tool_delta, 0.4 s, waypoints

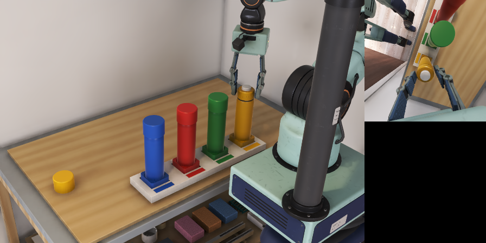R 196 648 1260, 0 100 0, -96 0 28, 57. Base. Camera 864, 1 52 86, 100 -1 0

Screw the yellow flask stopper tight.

R500500501500500505487 B500500500
